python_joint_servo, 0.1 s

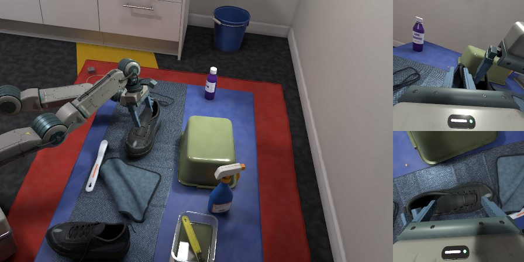R joints 84 -3 29 -21 -107 -126, 836 -265 112, 9 -34 -93, -86 -51 10, 110. L joints 76 -22 16 63 -26 126, 920 -195 106, 69 -71 -12, -67 -69 26, 21. Torso joints 106. Camera 144 -1233 1132, 53 51 -67, 75 -65 10
right.servo_j([1.465, -0.058, 0.507, -0.374, -1.876, -2.197])
right.gripper.move(0.110)
left.servo_j([1.325, -0.391, 0.274, 1.098, -0.457, 2.192])
left.gripper.move(0.021)
torso.move(0.106)

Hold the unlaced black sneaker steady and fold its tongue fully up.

right.servo_j([1.409, -0.053, 0.621, -0.401, -1.914, -2.228])
left.servo_j([1.322, -0.391, 0.280, 1.098, -0.461, 2.193])
left.gripper.move(0.017)
